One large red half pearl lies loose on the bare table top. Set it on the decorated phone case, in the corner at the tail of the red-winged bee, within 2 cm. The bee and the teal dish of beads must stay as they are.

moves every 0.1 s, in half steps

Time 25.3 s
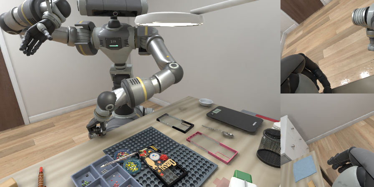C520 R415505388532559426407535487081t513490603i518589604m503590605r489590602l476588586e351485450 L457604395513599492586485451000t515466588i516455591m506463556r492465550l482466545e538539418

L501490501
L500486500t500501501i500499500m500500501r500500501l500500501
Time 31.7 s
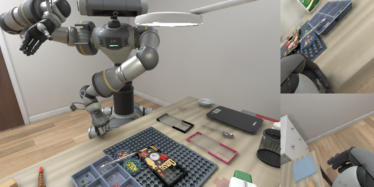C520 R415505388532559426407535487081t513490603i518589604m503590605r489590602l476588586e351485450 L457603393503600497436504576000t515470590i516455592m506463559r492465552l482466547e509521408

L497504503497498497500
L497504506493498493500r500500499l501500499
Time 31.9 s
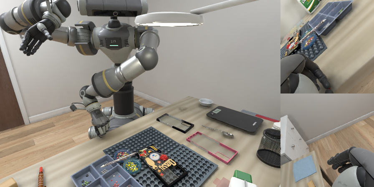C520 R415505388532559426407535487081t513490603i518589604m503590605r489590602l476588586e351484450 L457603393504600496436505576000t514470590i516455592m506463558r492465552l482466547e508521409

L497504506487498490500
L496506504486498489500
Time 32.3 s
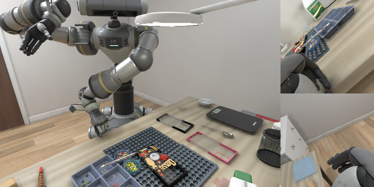C520 R415505388532559426407535487081t513490603i518589604m503590605r489590602l476588586e351484450 L456603394511599487437517575000t514470590i516455591m506463558r492466551l482466546e503523409

hold
L501504499499498499500
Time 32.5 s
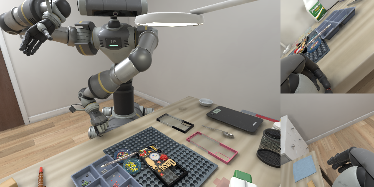C520 R415505388532559426407535487081t513490603i518589604m503590605r489590602l476588586e351485450 L456603394512598485437519575000t514470590i516455591m506463558r492466551l482466546e502523410

hold
L500504500499498499500
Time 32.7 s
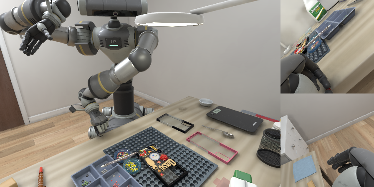C520 R415505388532559426407535487081t513490603i518589604m503590605r489590602l476588586e351484450 L456603394513598485437519575000t514470590i516455591m506463558r492466551l482466546e502523410

L500504500492498494500e494520506
L500504500485498487500e489536511
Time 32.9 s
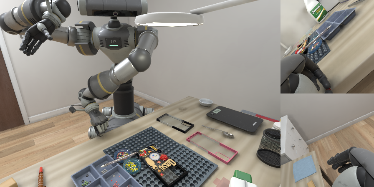C520 R415505388532559426407535487081t513490603i518589604m503590605r489590602l476588586e351485450 L456603394514597483437522575000t513470590i516455591m506463558r492466551l482466546e501524410

L500504500482498484500e484542515
L500504500482498484500e483538517
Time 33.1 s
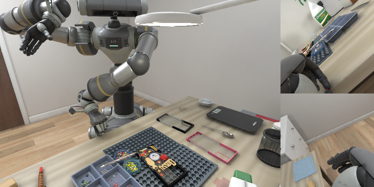C520 R415505388532559426407535487081t513490603i518589604m503590605r489590602l476588586e351485450 L456603393520595477439531573000t513470590i516455591m506463558r492466551l482466546e500528411

L500504500487498490500
hold
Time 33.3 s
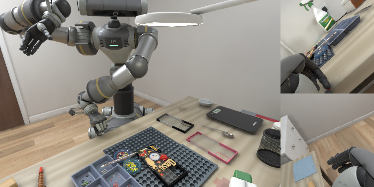C520 R415504388532559426407535487081t513490603i518589604m503590605r489590602l476588586e351484450 L456603394524593472440537571000t513470591i516455591m506463558r492466551l482466546e498531413

hold
L503504497501498501500e507508502
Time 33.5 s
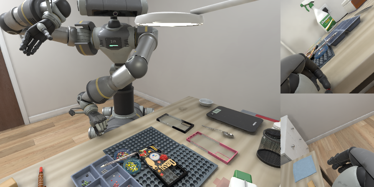C520 R415505388532559426407535487081t513490603i518589604m503590605r489590602l476588586e351484450 L456603394524593472440537571000t513470591i516455591m506463558r492466551l482466546e498531413

L504504496503498503500e514512500
L506502494504498504500t502497499i500501500e516508499
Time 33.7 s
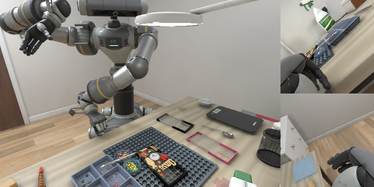C520 R415505388532559426407535487081t513490603i518589604m503590605r489590602l476588586e351485450 L456603393523593473440536572000t513470591i516455591m506463558r492466551l482466546e500532413

L506502494506498506500l500500501
Lm500500501r499500501
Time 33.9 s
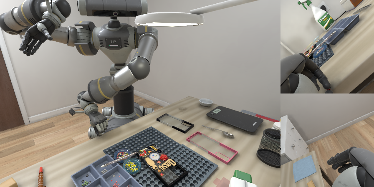C520 R415505388532559426407535487081t513490603i518589604m503590605r489590602l476588586e351485450 L457603393522594475440533572000t514470590i516456591m506464558r492466551l482466546e501532412

Li500500501
hold
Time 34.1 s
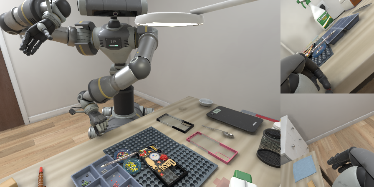C520 R415504388532559426407535487081t513490603i518589604m503590605r489590602l476588586e351485450 L457603393521594475440533573000t514470590i516456591m506464558r491466552l482466547e501532412

hold
L503502497507496507500
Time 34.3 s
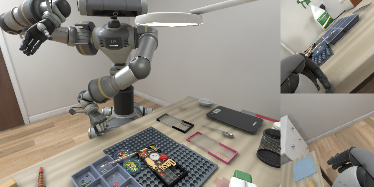C520 R415505388532559426407535487081t513490603i518589604m503590605r489590602l476588586e351485450 L457603393521594475440533573000t514470590i516456591m506464558r491466552l482466547e501532412

L503502497515496513500
L503502497520498517500
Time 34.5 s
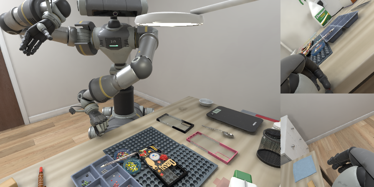C520 R415505388532559426407535487081t513490603i518589604m503590605r489590602l476588586e351485450 L457603393517597480438526574000t514470591i516455591m506464559r491466552l482466547e504531412

L503502497521498519500
L503500497521498519500
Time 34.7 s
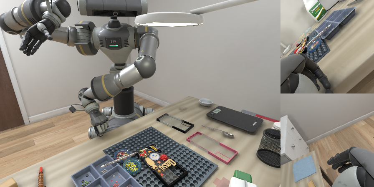C520 R415505388532559426407535487081t513490603i518589604m503590605r489590602l476588586e351485450 L457603394511599488436516575000t514470591i516455591m506464559r491466552l482466547e508530411

L503500497521498519500
L503500497520498517500
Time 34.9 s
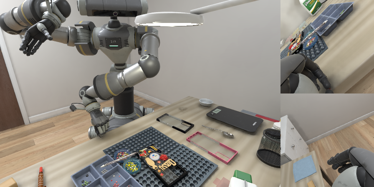C520 R415505388532559426407535487081t513490603i518589604m503590605r489590602l476588586e351485450 L457603394504600495435506576000t514470591i516455591m506464559r491466552l482466547e512530410

L501500496515498513500
L500498497510500507500
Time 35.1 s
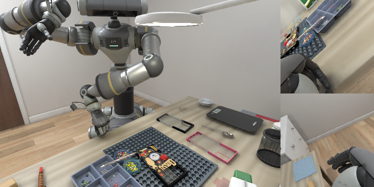C520 R415505388532559426407535487081t513490603i518589604m503590605r489590602l476588586e351485450 L457603393499600501435498576000t515470591i516455592m506464559r491466552l482466547e515529410

L503498497503500503500
L504498496497500497500
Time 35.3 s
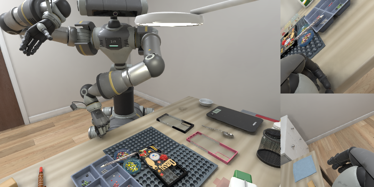C520 R415505388532559426407535487081t513490603i518589604m503590605r489590602l476588586e351485450 L457603393498600503435496576000t515469591i516454592m506464559r491466552l482466547e516529410

L506498492494500494500
L509496489493500493500
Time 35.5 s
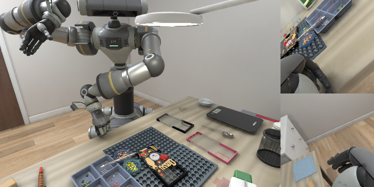C520 R415505388532559426407535487081t513490603i518589604m503590605r489590602l476588586e351485450 L457602392500600501435499576000t515469591i516454592m506464559r491466552l482466547e515529410

L510496487493500496500
L506498492494500497500
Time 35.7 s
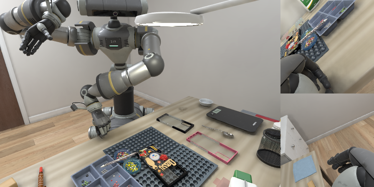C520 R415505388532559426407535487081t513490603i518589604m503590605r489590602l476588586e351485450 L459602391502600498435503576000t515469591i516454592m506464559r491466552l482466547e515528410

hold
hold
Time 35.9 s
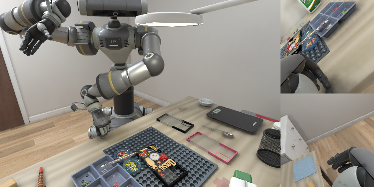C520 R415505388532559426407535487081t513490603i518589604m503590605r489590602l476588586e351485450 L459602391502600497435504576000t515469591i516454592m506464559r491466552l482466547e515528410

hold
L506490497
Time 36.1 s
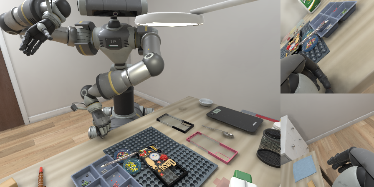C520 R415505388532559426407535487081t513490603i518589604m503590605r489590602l476588586e351485450 L459602391502600497435504576000t515469591i516454592m506464559r491466552l482466547e515528410

L514476492497500497500
L538462476493500496500
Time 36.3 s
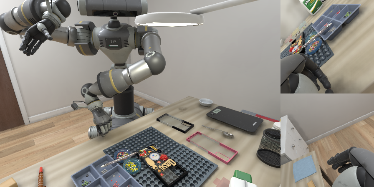C520 R415505388532559426407535487081t513490603i518589604m503590605r489590602l476588586e351485450 L461598389504600495435506576000t515469591i516454592m506464559r491466552l482466547e516526409

L561458463492500494500
L576464454492500494500
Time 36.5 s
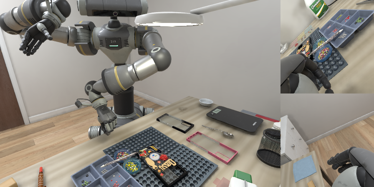C520 R415505388532559426407535487081t513490603i518589604m503590605r489590602l476588586e351485450 L469594384506600492435510576000t515469591i516454592m506464559r491466552l482466547e522522409

L578476454490500493500
L581486452490500493500
